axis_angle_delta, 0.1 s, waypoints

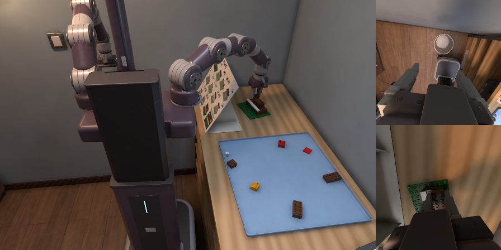R 439 -586 62, 10 4 -99, 31 -95 -1, 31. L 477 225 197, 0 0 -100, 0 -100 0, 94. Base. Camera -866 -194 886, 79 0 -62, -3 -100 -4

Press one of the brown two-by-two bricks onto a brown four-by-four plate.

right position: 0.0 0.0 -0.6; rotation: 0.22 -0.38 0.90 0.5; gripper: 0.0
left position: 0.0 0.0 0.0; rotation: -0.58 -0.81 -0.08 0.1
base: 0.1 0.0 0.0
